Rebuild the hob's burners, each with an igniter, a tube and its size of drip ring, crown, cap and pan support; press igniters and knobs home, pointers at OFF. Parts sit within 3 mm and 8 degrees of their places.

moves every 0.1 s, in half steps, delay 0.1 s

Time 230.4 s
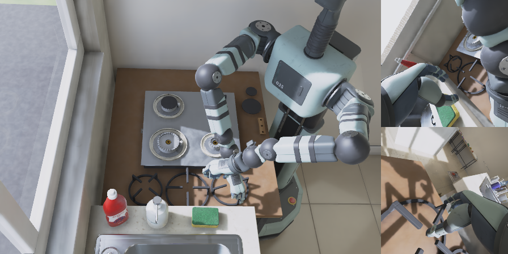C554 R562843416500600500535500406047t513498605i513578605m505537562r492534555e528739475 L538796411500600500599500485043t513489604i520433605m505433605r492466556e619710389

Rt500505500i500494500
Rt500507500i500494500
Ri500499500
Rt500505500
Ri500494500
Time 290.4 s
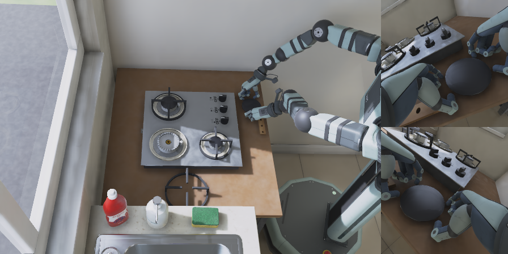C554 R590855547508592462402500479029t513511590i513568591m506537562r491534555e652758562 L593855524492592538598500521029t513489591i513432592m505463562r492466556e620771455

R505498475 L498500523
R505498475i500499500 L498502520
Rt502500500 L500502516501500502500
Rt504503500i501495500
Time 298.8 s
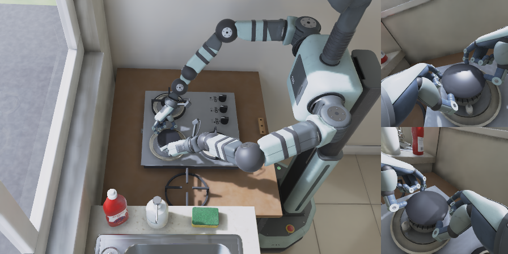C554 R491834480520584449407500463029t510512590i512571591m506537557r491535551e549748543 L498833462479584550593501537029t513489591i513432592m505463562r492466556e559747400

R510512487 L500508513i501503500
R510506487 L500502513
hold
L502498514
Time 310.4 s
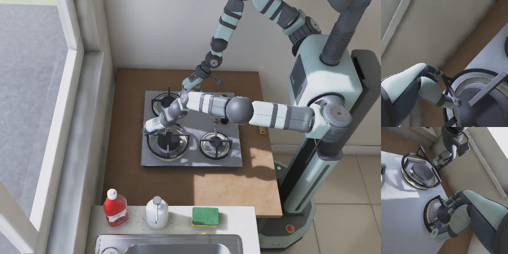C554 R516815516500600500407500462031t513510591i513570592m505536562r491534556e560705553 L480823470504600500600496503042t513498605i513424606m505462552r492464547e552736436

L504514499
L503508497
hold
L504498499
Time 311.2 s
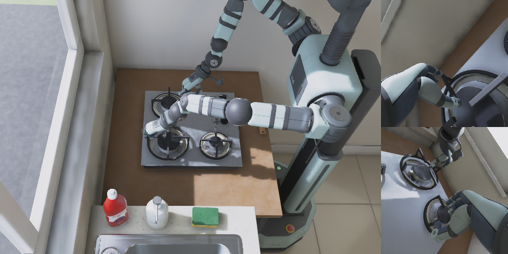C554 R516815516500600500407500462031t513510591i513570592m505536562r491534556e560705553 L480826470504600500600496503042t513498605i513424606m505462552r492464547e552739437

L504496502500500497500
L504500502
L506504500
L503506497
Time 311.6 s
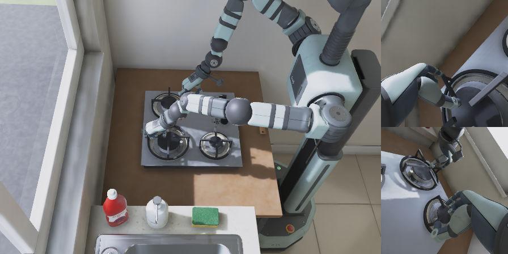C554 R516815516500600500407500462031t513510591i513570592m505536562r491534556e560705553 L481827471505600500600495503042t513498605i513424606m505462552r492464547e552740438

L503506497
L504506499
L506506498
L503506497
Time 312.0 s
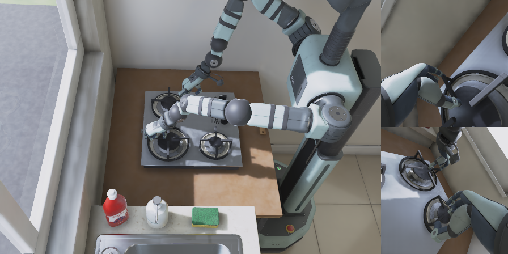C554 R516815516500600500407500462031t513510591i513570592m505536562r491534556e560705553 L481829471505600500600495503042t513498605i513424606m505462552r492464547e552741438

L503506497
hold
hold
hold
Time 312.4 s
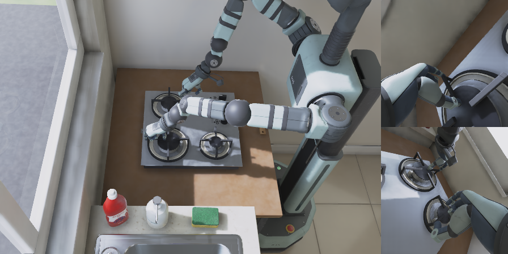C554 R516815516500600500407500462031t513510591i513570592m505536562r491534556e560705553 L481831471505600500600495503042t513498605i513424606m505462552r492464547e553743439

R516486507 L503500497500500500500t501485500i501515500
R529474515 Lt501500500i500501500
R539464522501500502500 Lt500501500i500499500
R545458525
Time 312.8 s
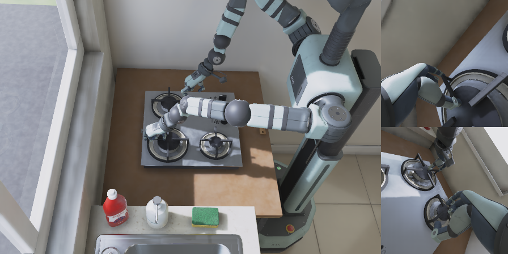C554 R519811518500600500407500462031t513510591i513570592m505536562r491534556e562702554 L480831470504600500600496503044t513499605i513422605m505462552r492464547e553743439

R539464522 L506496498t500501500i500500501
R529476515 L504494499i500500501e500508497
R514488507 L503482497t500504500i500496500m500500501
R506494500 L506468495t499505500i500495499m500501504r500501504
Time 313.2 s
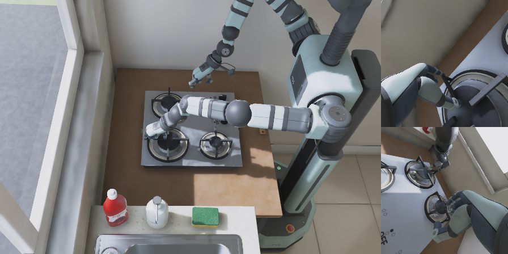C554 R526805522500600500407500462031t513510591i513570592m505536562r491534556e569695560 L481831471504600500600496503047t513500605i512420606m505462552r492464547e552743438

L518452490501500502500t500505500i501495499m500502506r500502506
L536448480i500498500m500502506r500501507
L555436466500500503500m500500506
L569430457501500504500t500501500r500500503
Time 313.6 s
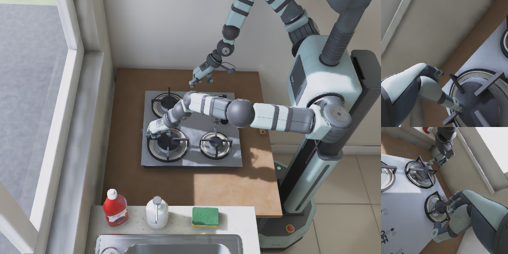C554 R526805522500600500407500462031t513510591i513570592m505536562r491534556e570695560 L485821468504600500600496503054t513506605i513414605m505464558r492466553e552734432

L573430456501500504500m500499503
L567438459500500503500
L551452470m500500501r500500501
L534466481500500500500e512476468
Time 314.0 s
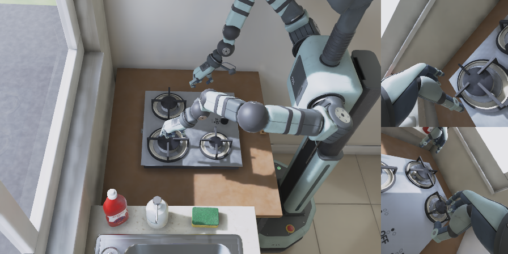C554 R527805522500600500407500462031t513510591i513570592m505536562r491534556e570695560 L499807459500600500600500503054t513506605i512416606m505463562r492466555e557718417

L519484492
L507496496500500500500
hold
hold
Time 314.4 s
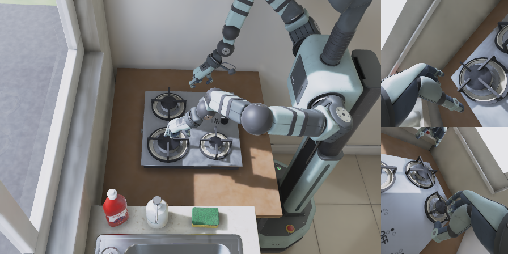C554 R526805522500600500407500462031t513510591i513570592m505536562r491534556e569695560 L502804458500600500600500503054t513507604i512416606m505463562r492466556e559715413

hold
hold
hold
L501500502
hold
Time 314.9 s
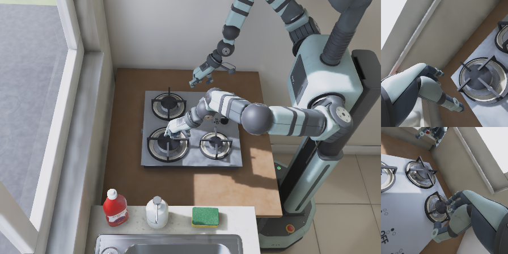C554 R526805522500600500407500462031t513510591i513570592m505536562r491534556e569695560 L502804458500600500600500503054t513507604i512416606m505463562r492466556e559715413

hold
hold
hold
hold
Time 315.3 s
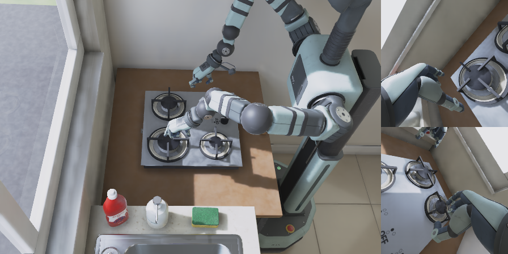C554 R526805522500600500407500462031t513510591i513570592m505536562r491534556e569695560 L502804458500600500600500503054t513507604i512416606m505463562r492466556e559715413

hold
hold
hold
hold
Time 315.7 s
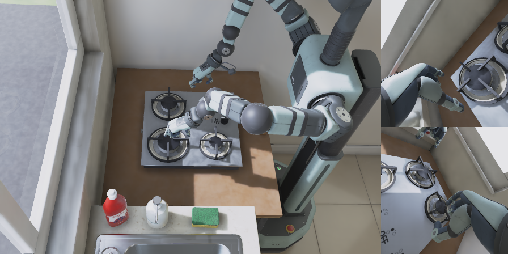C554 R526805522500600500407500462031t513510591i513570592m505536562r491534556e569695560 L502804458500600500600500503054t513507604i512416606m505463562r492466556e559715413

done
